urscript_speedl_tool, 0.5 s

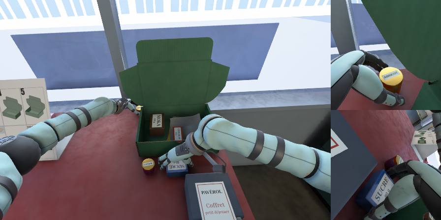R 22 453 271, -1 99 15, -100 0 -3, 81, tips 12 -11 103, 18 89 104, 4 90 105. L -143 451 580, 71 69 12, 17 0 -99, 60, tips 13 -3 105, 18 -76 105, 3 -75 105. Base. Head 8 24. Camera 1278, -2 62 79, 100 3 0

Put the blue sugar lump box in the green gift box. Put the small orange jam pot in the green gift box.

speedl(in_tool([0.001, 0.001, 0.005, 0.00, 0.00, 0.00]), a=5) # right
rq_move(14) # right
set_thumb([0.000, 0.009, 0.004]) # right
set_index([0.000, -0.017, 0.004]) # right
set_middle([-0.001, -0.009, 0.000]) # right
speedl(in_tool([0.000, 0.000, 0.000, 0.00, 0.00, 0.00]), a=5) # left
rq_move(89) # left
set_thumb([0.000, -0.005, 0.001]) # left
set_index([0.000, 0.011, 0.000]) # left
set_middle([0.000, 0.009, 0.000]) # left
set_base([0.000, 0.000, 0.000])
set_head([0.00, 0.00])
